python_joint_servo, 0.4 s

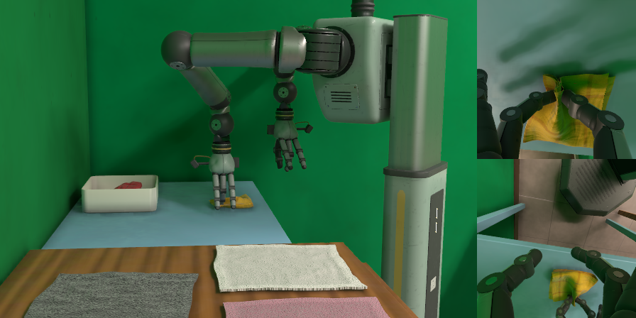R joints 102 19 -111 133 -70 -3 57, 335 -65 114, 0 1 -100, -81 59 0, 37, tips 0 -28 145, 23 103 129, 0 27 146, -23 103 129. L joints 94 29 -120 112 -63 -7 -56, 436 136 23, 0 1 -100, 68 -73 -1, 2, tips 0 14 144, 23 -89 140, 0 -5 144, -23 -91 138. Torso joints 719. Base. Camera -614 1600 425, 55 -82 -15, -83 -56 0
right.servo_j([1.777, 0.334, -1.929, 2.315, -1.224, -0.057, 0.996])
right.gripper.move(0.037)
right.move_thumb(0.000, -0.028, 0.145)
right.move_index(0.023, 0.103, 0.129)
right.move_middle(0.000, 0.027, 0.146)
right.move_ring(-0.023, 0.103, 0.129)
left.servo_j([1.635, 0.499, -2.099, 1.956, -1.092, -0.130, -0.978])
left.gripper.move(0.002)
left.move_thumb(0.000, 0.014, 0.144)
left.move_index(0.023, -0.089, 0.140)
left.move_middle(0.000, -0.005, 0.144)
left.move_ring(-0.023, -0.091, 0.138)
torso.move(0.719)
base.move(0.000, 0.000, 0.000)

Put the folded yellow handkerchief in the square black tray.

right.servo_j([1.777, 0.333, -1.929, 2.316, -1.224, -0.057, 0.996])
right.move_ring(-0.023, 0.102, 0.130)
left.servo_j([1.677, 0.513, -2.073, 1.993, -1.127, -0.096, -0.954])
left.gripper.move(0.000)
left.move_thumb(0.000, 0.000, 0.138)
left.move_index(0.023, -0.084, 0.143)
left.move_middle(0.000, 0.012, 0.135)
left.move_ring(-0.023, -0.081, 0.144)
